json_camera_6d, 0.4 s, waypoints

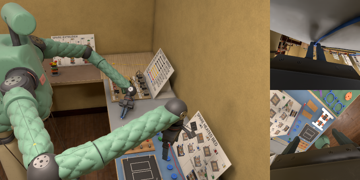R 153 247 1084, -2 82 57, -49 49 -72, 110. L -93 194 1889, -30 90 -31, 93 21 -29, 11. Base. Camera 1246, 2 -83 -56
{"right": {"position": [0.153, 0.247, 1.084], "rotation": [0.872, 0.289, -0.395, -0.489, 0.486, -0.724], "gripper": 0.110}, "left": {"position": [-0.093, 0.194, 1.889], "rotation": [0.194, 0.375, 0.907, 0.934, 0.212, -0.288], "gripper": 0.011}, "base": [0.000, 0.000, 0.000]}

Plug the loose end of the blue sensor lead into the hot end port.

{"right": {"position": [0.152, 0.247, 1.084], "rotation": [0.872, 0.288, -0.395, -0.489, 0.486, -0.725], "gripper": 0.110}, "left": {"position": [-0.098, 0.088, 1.866], "rotation": [0.443, 0.104, 0.890, 0.835, 0.314, -0.452], "gripper": 0.000}, "base": [0.000, 0.000, 0.000]}
